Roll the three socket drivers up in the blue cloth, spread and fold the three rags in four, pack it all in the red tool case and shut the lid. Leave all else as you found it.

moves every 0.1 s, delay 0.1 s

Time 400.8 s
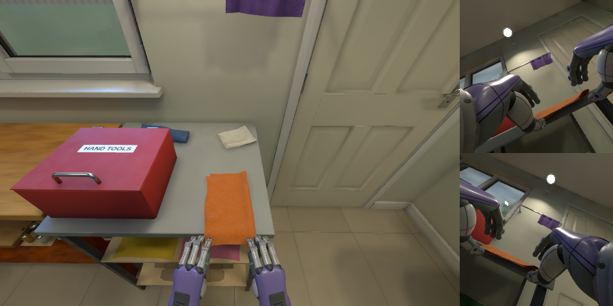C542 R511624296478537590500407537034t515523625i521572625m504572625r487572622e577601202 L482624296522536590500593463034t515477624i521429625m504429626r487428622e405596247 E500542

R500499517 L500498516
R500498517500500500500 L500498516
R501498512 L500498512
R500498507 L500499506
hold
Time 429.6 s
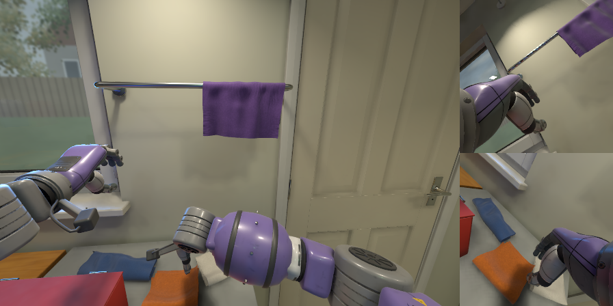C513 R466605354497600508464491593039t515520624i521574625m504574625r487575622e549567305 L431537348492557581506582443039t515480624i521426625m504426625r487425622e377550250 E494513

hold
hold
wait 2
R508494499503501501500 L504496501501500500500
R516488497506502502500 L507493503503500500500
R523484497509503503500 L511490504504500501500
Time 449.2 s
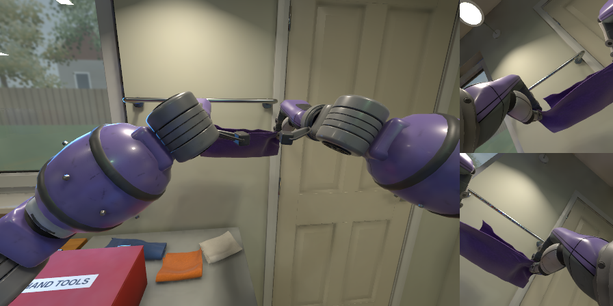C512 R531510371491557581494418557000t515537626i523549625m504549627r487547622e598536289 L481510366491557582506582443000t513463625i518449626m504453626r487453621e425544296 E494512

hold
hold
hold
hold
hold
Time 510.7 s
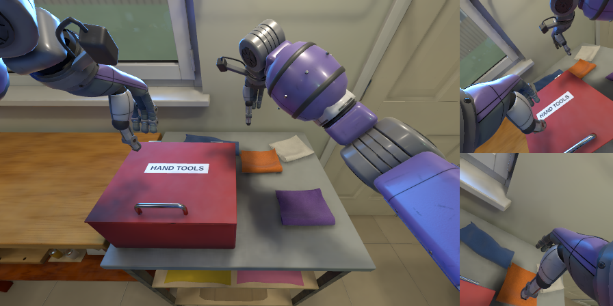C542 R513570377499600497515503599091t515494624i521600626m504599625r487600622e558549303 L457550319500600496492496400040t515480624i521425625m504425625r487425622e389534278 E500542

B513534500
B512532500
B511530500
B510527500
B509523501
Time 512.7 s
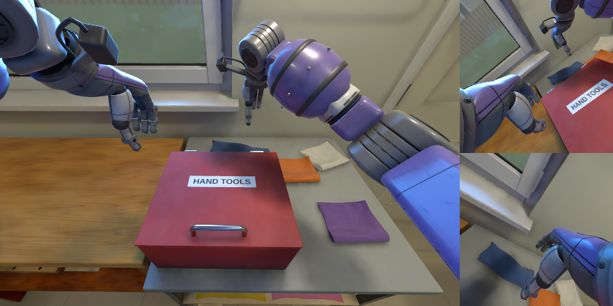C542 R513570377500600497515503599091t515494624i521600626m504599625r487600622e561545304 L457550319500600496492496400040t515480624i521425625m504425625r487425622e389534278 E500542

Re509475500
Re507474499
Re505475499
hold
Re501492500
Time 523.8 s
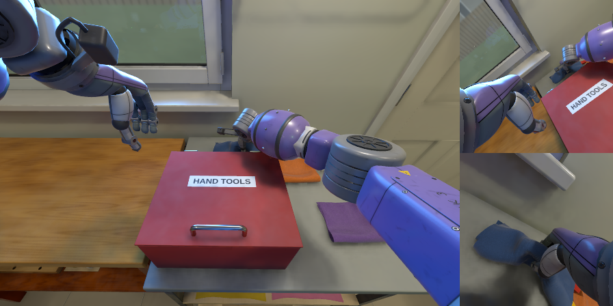C542 R512620386499600498520503598000t516544621i521560625m504558624r488558621e550555303 L457550319500600496492496400040t515480624i521425625m504425625r487425622e389534278 E500542

hold
Rr500499500
hold
Rt501511496m500495499
Rt501510497i500490497m500496499r500499500
Rt500508497i500491497
Rt499500500i500495498m500499499r500502500
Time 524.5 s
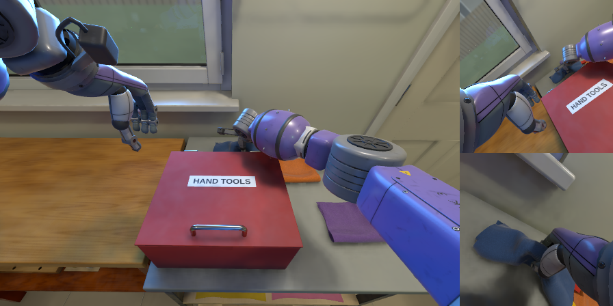C542 R511620386499600498520502598000t516544621i521560625m504558625r488557621e551555303 L457550319500600496492496400040t515480624i521425625m504425625r487425622e389534278 E500542

R500506499498500500500t499491502i500500499m500502500r500504500
Rt499488503i500502500m500504501r500505500
R500504500t500489502i500503501
Rt500493501
Rt500493500i500505500m501507500r500505500
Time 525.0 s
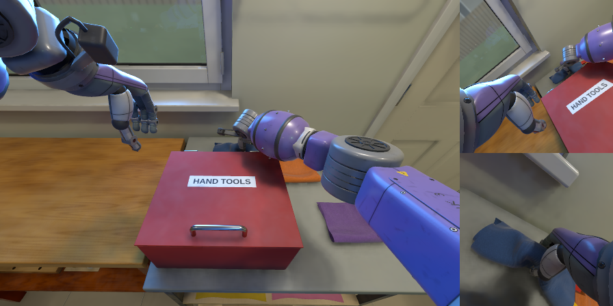C542 R512621385499600496520504598013t515533624i521561625m504561625r488562621e550555303 L457550319500600496492496400040t515480624i521425625m504425625r487425622e389534278 E500542

Rt500496500i500505500m501506500
Rt500498500m500504500
hold
Rt500496500i500505500m500504500r500505500
Rm500504500
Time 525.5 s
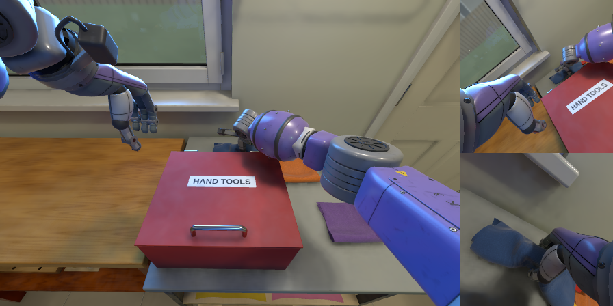C542 R511621386499600496520504598025t515527624i521566625m504567625r488567621e550555303 L457550319500600496492496400040t515480624i521425625m504425625r487425622e389534278 E500542

Rt500496500
hold
Rt500495500i500504500m500504500r500504500
Rt500495500i500505500m500505500r500505500
Rt500495500
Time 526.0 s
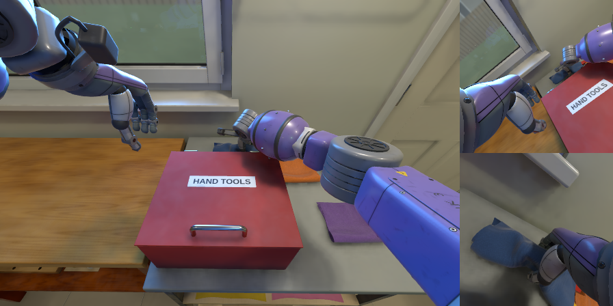C542 R511621386499600496520504598035t515522624i521572625m504572625r488572621e550555303 L457550319500600496492496400040t515480624i521425625m504425625r487425622e389534278 E500542

Rt500493500i500506500m500506500r500506500
Rm500505500r500505500
hold
hold
hold
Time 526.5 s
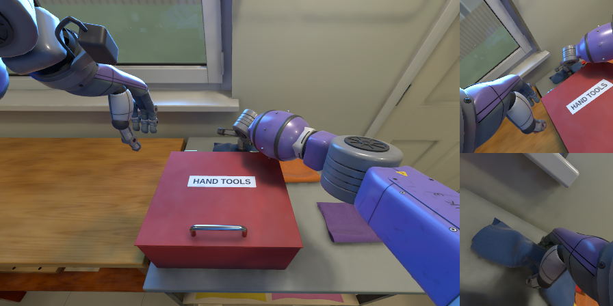C542 R511621386499600496520504598052t515513624i521580625m504580625r488581621e550555303 L457550319500600496492496400040t515480624i521425625m504425625r487425622e389534278 E500542

Rt500496500i500505500m500504500r500505500
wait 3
Rm500501500
hold
Rt500495500i500504500m500504500r500504500
Rm500504500
hold
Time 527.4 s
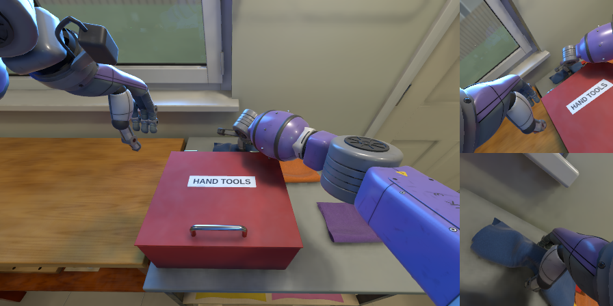C542 R511621386499600496520504598062t515509624i521585625m504585625r488586621e550555303 L457550319500600496492496400040t515480624i521425625m504425625r487425622e389534278 E500542

hold
Rt501496500i500504500m500504500r500504500
hold
hold
Rt500499500
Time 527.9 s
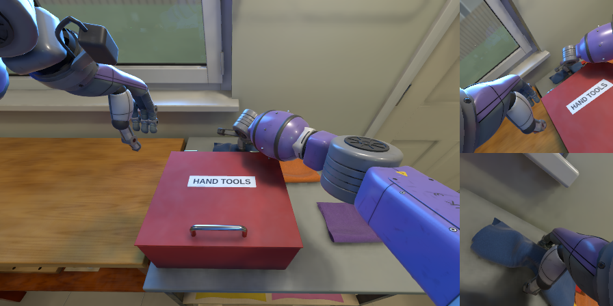C542 R511621386499600496520504598075t515502624i521592625m504592625r488593621e550555303 L457550319500600496492496400040t515480624i521425625m504425625r487425622e389534278 E500542

Rt500497500i500503500m500503500r500503500
R500499500
Rr500502500
hold
Rt500498500i499502500m500502500r500502500
hold
Rm500502500
hold
R500499500
R500496500
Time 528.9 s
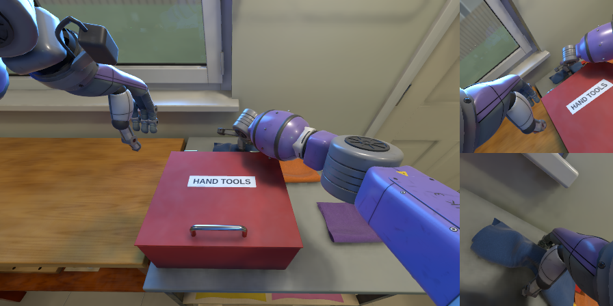C542 R511621386499600496520504598084t515497624i521596625m504597625r487597621e550555303 L457550319500600496492496400040t515480624i521425625m504425625r487425622e389534278 E500542

R501492500
R502488499
R503484499
R504482499e509488502
R505480498
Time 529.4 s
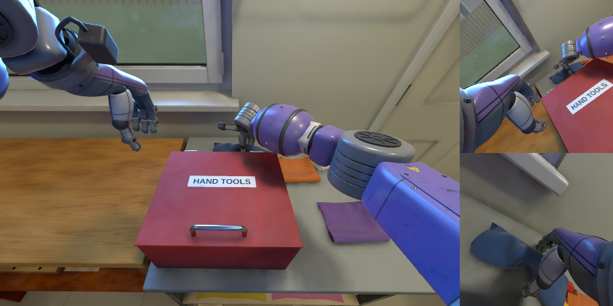C542 R512615385499600496520504598084t515497624i521596626m504597625r487597621e552553303 L457550319500600496492496400040t515480624i521425625m504425625r487425622e389534278 E500542

R508476497
R512473495500499500500
R516468493500498500500
R517469493500498500500
R515472494500498500500
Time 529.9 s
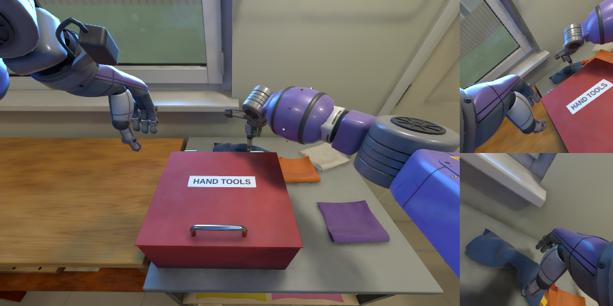C542 R518602383500600496519504598084t515497624i521596626m504597625r487597621e562547303 L457550319500600496492496400040t515480624i521425625m504425625r487425622e389534278 E500542

R510481495
R505491498
hold
hold
hold
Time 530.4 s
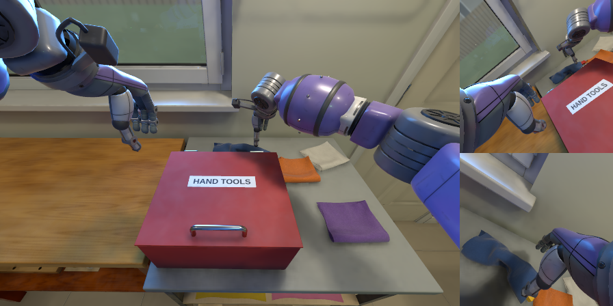C542 R522595381500600496517504598084t515497624i521596626m504597625r487597621e568543302 L457550319500600496492496400040t515480624i521425625m504425625r487425622e389534278 E500542

R510499497499499500500t500502500i500499500r500496500e510496497
R522498494498498501500t500507501i500497500m500498500r500494500e520495494
R531497491497497501500t500503500i500498500r500498500
R533496488496497501500t500506500i500494500m500492500r500495500
R537497485496497500500t500510500i500489500m500488500r500494500
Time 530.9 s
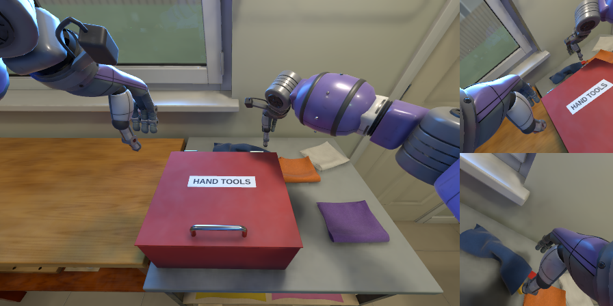C542 R531594379499600493514507599078t515501625i521594626m504595625r488593621e575542300 L457550319500600496492496400040t515480624i521425625m504425625r487425622e389534278 E500542

R539497483496497500500t500511500i500489500m500488500r500492500
R539498481495497501500t500511500i500489500m500488500r500489500
R537498480495497501500t500503500i500498500m500499500r500493500e529495481
R534499479495497500500t500511499i500494500m500497500r500493500
R532499478495497500500t500501500m500496500r500498500
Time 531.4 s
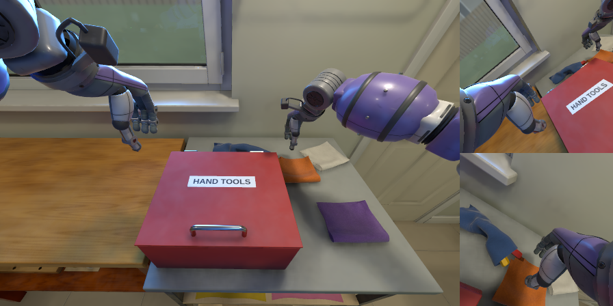C542 R550593369499599486509514599052t515514625i520581626m504581625r488580621e591541291 L457550319500600496492496400040t515480624i521425625m504425625r487425622e389534278 E500542

R530501474495497500500t500503500m500495500r500495500
R528502471495498501500t500503500i501495500m500495500r500495500
R526504465495498501500i501494500m500495500
R526506460495498500500t500504500i500494500m500495500r500495500
R526508455494498500500t500504500i500496500m500495500r500496500
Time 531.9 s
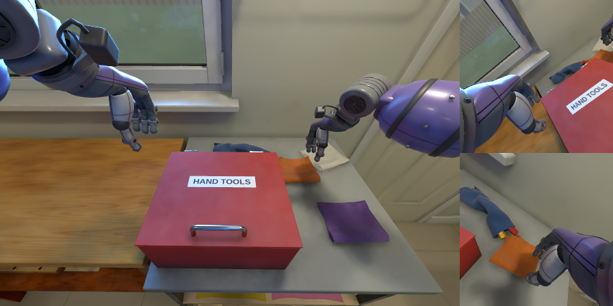C542 R565594353499598478504522597037t515521624i521572626m504573625r488574621e605540278 L457550319500600496492496400040t515480624i521425625m504425625r487425622e389534278 E500542

R525510453494498500500t500504500i500497500m500495500r500495500
R523511453494498500500t500501500m500499500r500497500e522494463
R522512453495498500500t500506499i500495499m500498500r500498500
R519512456495498500500t499501500i500498500r500499500
R517513460496499500500t500503499i500498499r500499500
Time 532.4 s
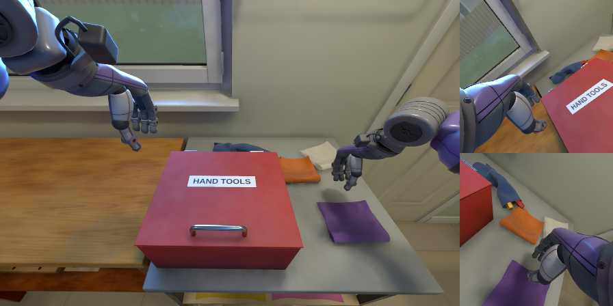C542 R577599328500595469501531595027t516526624i521566625m504569625r488568621e617538259 L457550319500600496492496400040t515480624i521425625m504425625r487425622e389534278 E500542

R513514467t500509498i500495499m500497499
R511515473498500500500t500501500i500499500m500499500
R508517479t500505499i500497499m500498499
R506519484t500496502i500504501m500501501
R504521488t500497501
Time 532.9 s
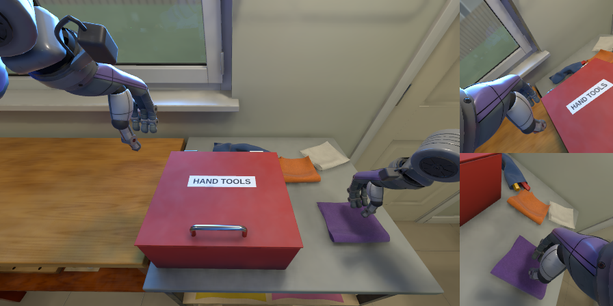C542 R583607313500594466500534594019t515531623i521563624m504566625r488567621e622538244 L457550319500600496492496400040t515480624i521425625m504425625r487425622e389534278 E500542

R503522492
R501520496i500501500
R500518499t500499500
R500515500
R500512500
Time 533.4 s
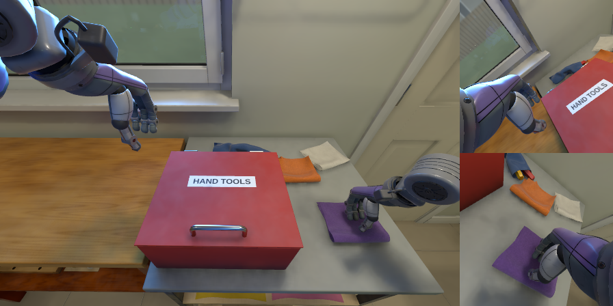C542 R584617310500594466500534594025t515527624i521567625m504567626r488567621e622540243 L457550319500600496492496400040t515480624i521425625m504425625r487425622e389534278 E500542

R500507500
hold
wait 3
R502500494
R505500487
R507500481
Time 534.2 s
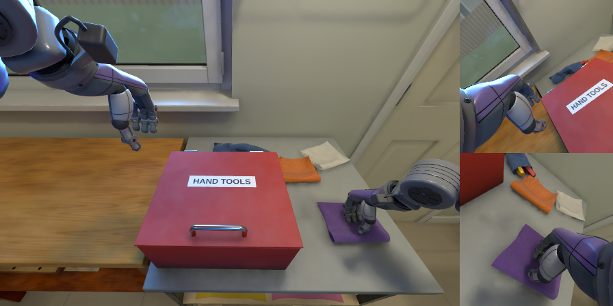C542 R584620310500594466500534594025t515527624i521567625m504567626r488567621e622540243 L457550319500600496492496400040t515480624i521425625m504425625r487425622e389534278 E500542

R508500478
R508500476
R508500475
R508500476
R507500477
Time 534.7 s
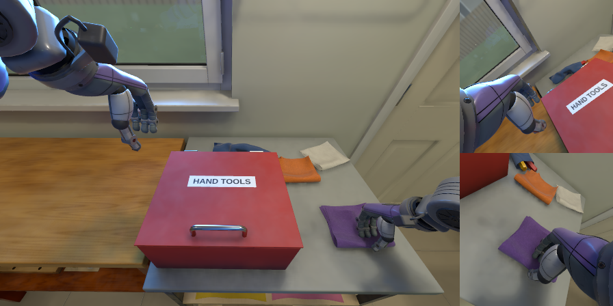C542 R588620298501594466500534594025t515527624i521567625m504567626r488567621e623536232 L457550319500600496492496400040t515480624i521425625m504425625r487425622e389534278 E500542

R507500477
R507500478
R506500477
R506500477e498492477
R506500478e497495478
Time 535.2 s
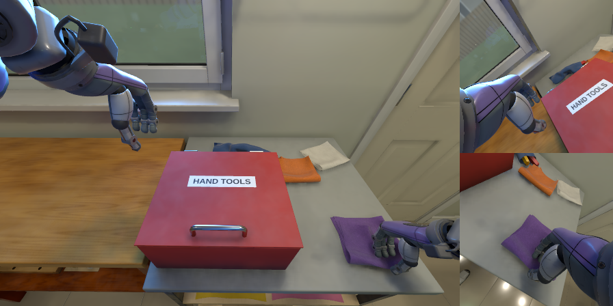C542 R592619287500594466500534594025t515527624i521567625m504567626r488567621e623531221 L457550319500600496492496400040t515480624i521425625m504425625r487425622e389534278 E500542

R505500481e497494481
R504500484
R503500488
R501500493
hold
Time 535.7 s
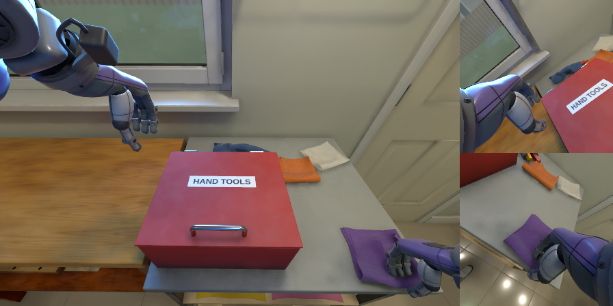C542 R594620277501594466500534594025t515527624i521567625m504567626r488567621e622528212 L457550319500600496492496400040t515480624i521425625m504425625r487425622e389534278 E500542

hold
hold
hold
R500490501
R500481502
R500476503
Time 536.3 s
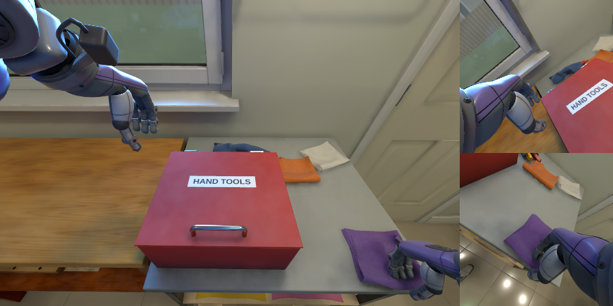C542 R594619277501594466500534594025t515527624i521567625m504567626r488567621e621528211 L457550319500600496492496400040t515480624i521425625m504425625r487425622e389534278 E500542

R499477505
R496481513
R492485521
R486488533
R480489542
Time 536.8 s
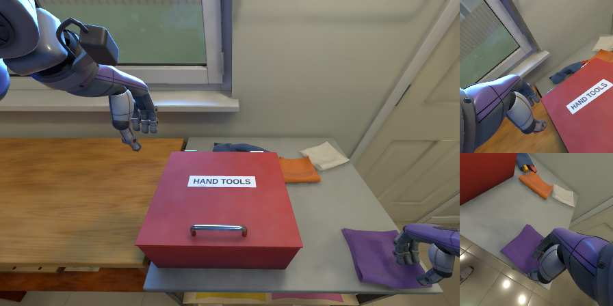C542 R593608282500594466500534594025t515527624i521567625m504567626r488567621e622527212 L457550319500600496492496400040t515480624i521425625m504425625r487425622e389534278 E500542

R476490548
R477492547
R479494542
R482496535
R489498521
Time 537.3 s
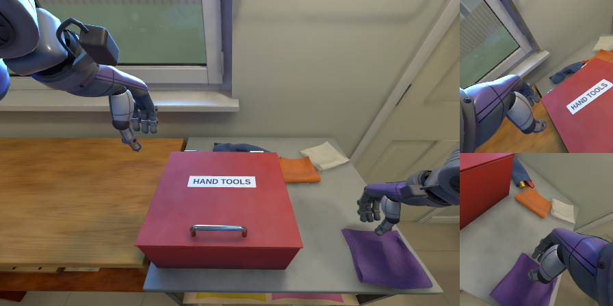C542 R582603305500594465500535594025t515527624i521567625m504567626r488567621e623536236 L457550319500600496492496400040t515480624i521425625m504425625r487425622e389534278 E500542

hold
hold
hold
hold
R505504490
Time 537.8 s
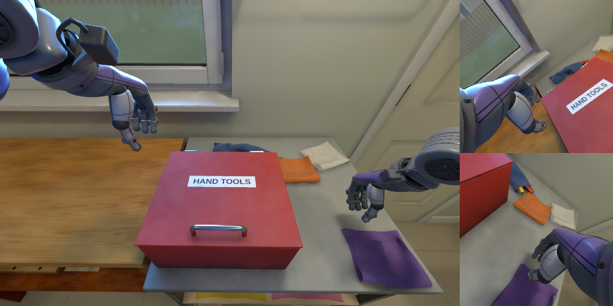C542 R579602310500594466500534594025t515527624i521567625m504567626r488567621e622538242 L457550319500600496492496400040t515480624i521425625m504425625r487425622e389534278 E500542

R511508480
R515511472
R516513470
R515514472
R513515475
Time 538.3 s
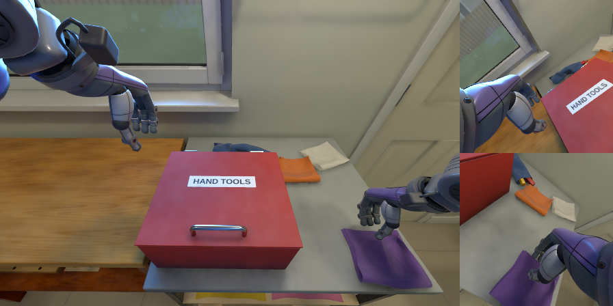C542 R584607300500594466500534594025t515527624i521567625m504567626r488567621e623535231 L457550319500600496492496400040t515480624i521425625m504425625r487425622e389534278 E500542

R510515479e500496481
R507515485
R503515492
R501516496
R500515499
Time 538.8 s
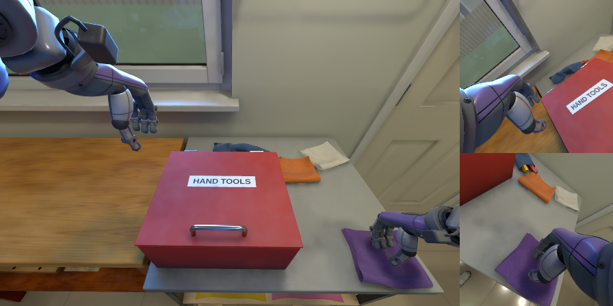C542 R589614290500594466500534594025t515527624i521567625m504567626r488567621e623532223 L457550319500600496492496400040t515480624i521425625m504425625r487425622e389534278 E500542

R500513500
R500508500
hold
hold
hold
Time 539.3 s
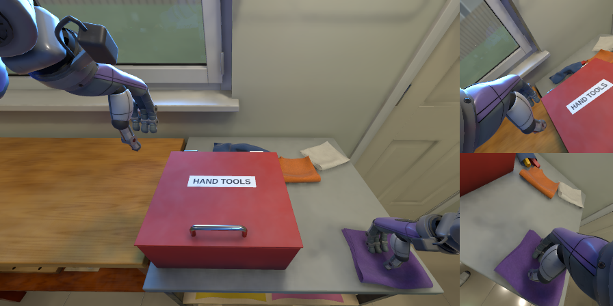C542 R589620290500594466500534594025t515527624i521567625m504567626r488567621e624533225 L457550319500600496492496400040t515480624i521425625m504425625r487425622e389534278 E500542

hold
R499500503
R498500508
R496500511
R495500512
R496500511
R498500509
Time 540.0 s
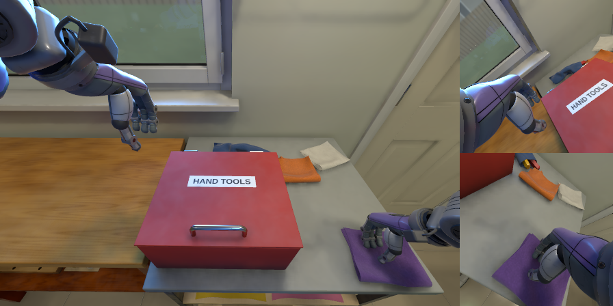C542 R587620294500594466500534594025t515527624i521567625m504567626r488567621e624535229 L457550319500600496492496400040t515480624i521425625m504425625r487425622e389534278 E500542

R498500505
hold
hold
hold
R501491500
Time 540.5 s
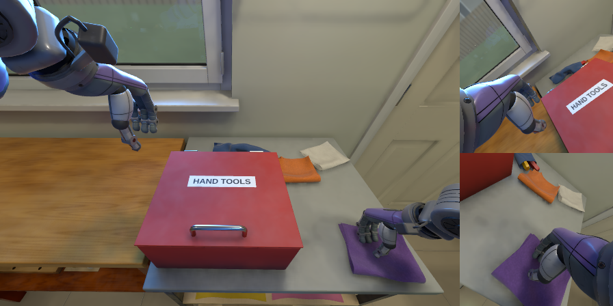C542 R587620296500594466500534594025t515527624i521567625m504567626r488567621e623536231 L457550319500600496492496400040t515480624i521425625m504425625r487425622e389534278 E500542

R500482500
R500479500
R500481500
R500488500
hold
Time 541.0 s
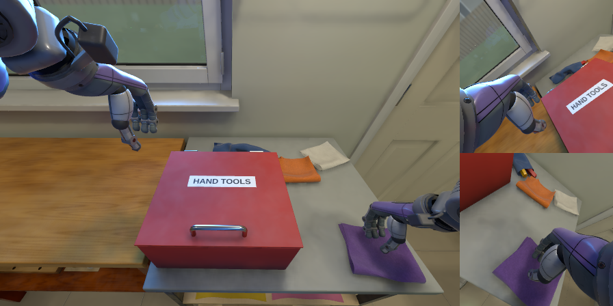C542 R587611296501594466500534594025t515527624i521567625m504567626r488567621e624534228 L457550319500600496492496400040t515480624i521425625m504425625r487425622e389534278 E500542

hold
hold
R502504495504500500500t500499500i500501500m500501499r500501500
R505508490509500500500t500497500i500503500m500502499r500503500
R506510486511500500500m500502500
R505511486511500501500t500497500m500502500
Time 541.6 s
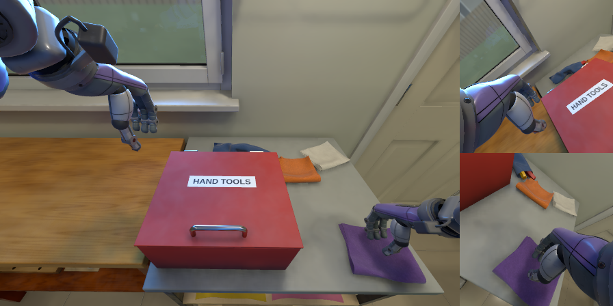C542 R588612295501596471500529596027t515526624i521568625m504568625r488568621e623532224 L457550319500600496492496400040t515480624i521425625m504425625r487425622e389534278 E500542

R504511489510500501500i500501500r500501500
R503510491507500500500m500501500
R501508495504499500500
R501508498
R501508500500500500500
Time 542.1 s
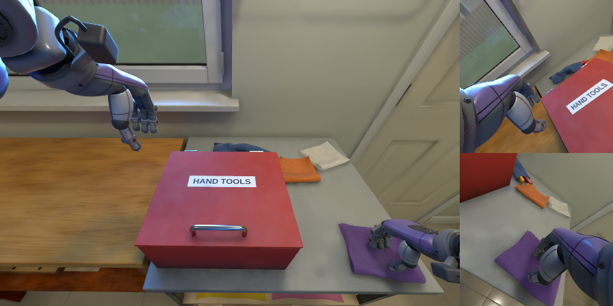C542 R589618290500599486499514599032t515523624i521570625m504570625r488571621e623529216 L457550319500600496492496400040t515480624i521425625m504425625r487425622e389534278 E500542

R500507501
R499505500
R500503500
hold
hold
